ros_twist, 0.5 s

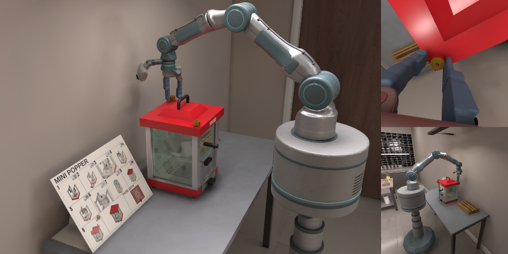R 710 86 365, 0 0 -100, 48 88 0, 38. Base. Camera -487 1380 959, 59 -71 -39, -77 -64 0

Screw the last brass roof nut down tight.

twist: {linear: {x: -0.019, y: 0.012, z: 0.002}, angular: {x: 0.00, y: 0.00, z: 1.20}}
gripper: {position: 0.038}
cmd_vel: {linear: {x: 0.000, y: 0.000}, angular: {z: 0.000}}
